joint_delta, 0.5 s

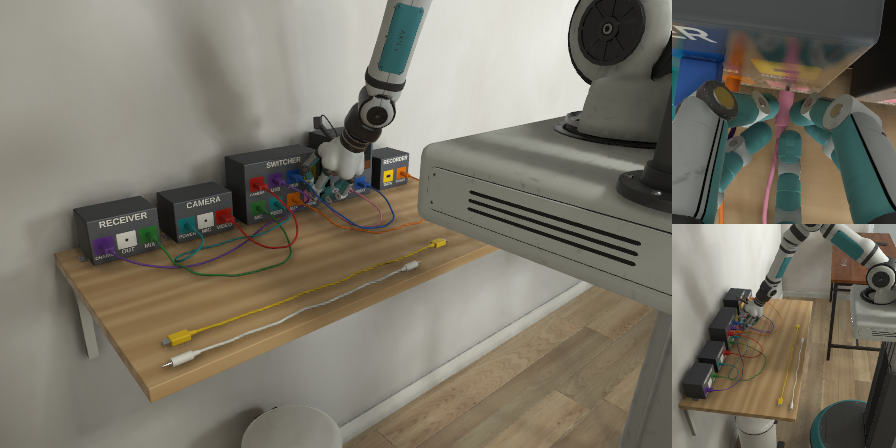R joints 12 50 105 117 15 11, 697 -74 973, 56 12 -82, -58 -66 -49, 23, tips 0 -20 146, 15 -1 147, 19 13 148, -5 15 147, -18 -4 146. Torso joints 862. Base. Camera -161 588 1336, 71 -59 -38, -63 -77 1

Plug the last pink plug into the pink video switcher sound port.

R527503518532571357508t500497500i506496500m497504499r491504498l496498500 B500500500
